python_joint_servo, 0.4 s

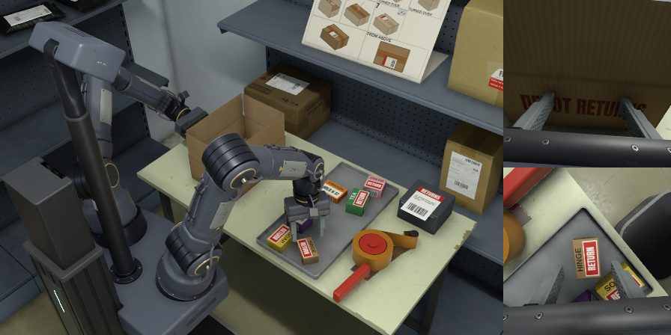R joints 12 6 -2 118 -29 57 129, 334 -342 88, -6 -8 -99, -80 60 0, 64. L joints 29 46 8 89 46 77 43, 487 165 77, 1 -97 -24, -100 -1 -1, 90. Torso joints 361. Base. Camera -490 -941 1218, 54 52 -66, 66 -75 -5
right.servo_j([0.214, 0.106, -0.035, 2.052, -0.513, 1.002, 2.257])
right.gripper.move(0.064)
left.servo_j([0.502, 0.800, 0.134, 1.560, 0.807, 1.349, 0.758])
left.gripper.move(0.090)
torso.move(0.361)
base.move(0.000, 0.000, 0.000)

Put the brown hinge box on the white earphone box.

right.servo_j([0.226, 0.171, -0.054, 2.086, -0.545, 0.903, 2.289])
